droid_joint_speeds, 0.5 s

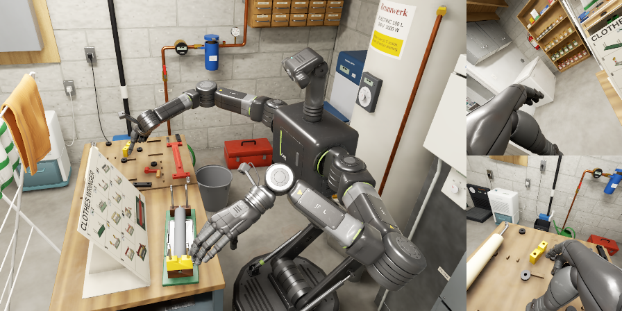R joints 99 55 -100 82 50 -92 141, 587 -494 109, 43 -11 -90, -25 -97 0, 61, tips 15 -5 124, 15 98 125, 6 44 74, -10 40 66, -21 39 60. L joints 93 72 -62 124 54 -83 59, 496 330 272, 34 7 -94, -92 -18 -34, 96, tips 15 12 123, 21 -106 124, 4 -106 125, -13 -107 122, -28 -104 102. Torso joints 244. Base. Camera 682 844 881, -34 -77 -54, -92 38 3

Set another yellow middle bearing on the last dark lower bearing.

[-0.08, -0.14, -0.02, -0.78, 0.07, 0.15, -0.12, 0.37, 0.000, 0.000, 0.000, 0.000, 0.000, 0.000, 0.000, 0.000, 0.000, 0.000, 0.000, 0.000, 0.000, 0.000, 0.000, 0.00, 0.00, 0.00, 0.00, 0.00, 0.00, 0.00, 0.00, 0.000, 0.000, 0.000, 0.000, 0.000, 0.000, 0.000, 0.000, 0.000, 0.000, 0.000, 0.000, 0.000, 0.000, 0.000, 0.000, 0.000, 0.000, 0.000]
